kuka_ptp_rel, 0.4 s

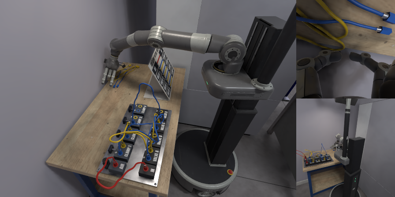R joints 12 82 -39 43 -94 -67 50, 832 -283 34, 36 15 -92, -12 99 11, 16, tips 0 -21 157, 30 123 158, 0 19 159, -30 124 157. Torso joints 867. Base. Camera 430 793 747, 6 -76 -65, -100 -6 -2

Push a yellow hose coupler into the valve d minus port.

PTP_REL {A1 1.19, A2 3.08, A3 0.39, A4 -3.30, A5 0.28, A6 0.44, A7 0.51}
GRIP(13.9)
SET_thumb({thumb_x 0.0, thumb_y -0.1, thumb_z 1.0})
SET_index({index_x 0.0, index_y 0.1, index_z -0.4})
SET_middle({middle_x 0.0, middle_y 0.8, middle_z 1.0})
SET_ring({ring_x 0.0, ring_y 0.8, ring_z -1.5})
